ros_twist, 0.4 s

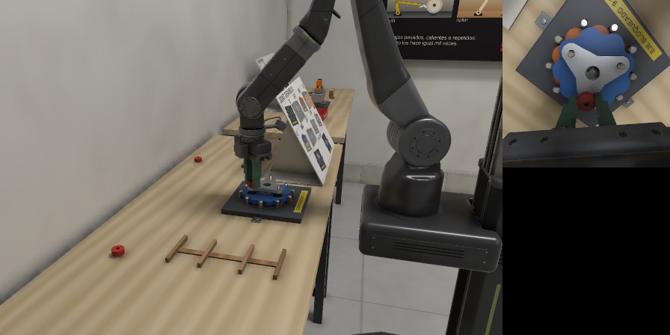R 460 29 68, 0 0 -100, -76 65 0, 26. Base. Camera 184 1013 494, 26 -90 -35, -96 -27 0

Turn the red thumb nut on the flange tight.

twist: {linear: {x: 0.000, y: 0.000, z: 0.000}, angular: {x: -0.01, y: -0.01, z: -0.12}}
gripper: {position: 0.037}
cmd_vel: {linear: {x: 0.000, y: 0.000}, angular: {z: 0.000}}
